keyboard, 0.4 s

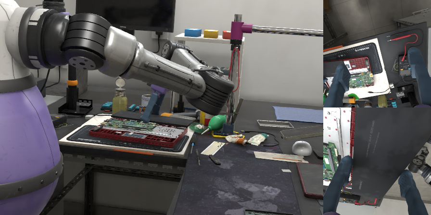R -14 360 1468, -31 95 9, -31 -1 -95, 81. L -315 178 1438, 0 100 0, -98 0 18, 100. Camera 1220, 1 22 97, 100 -6 0

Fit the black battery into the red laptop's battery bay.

R> a4 f2 w1 q1 x10
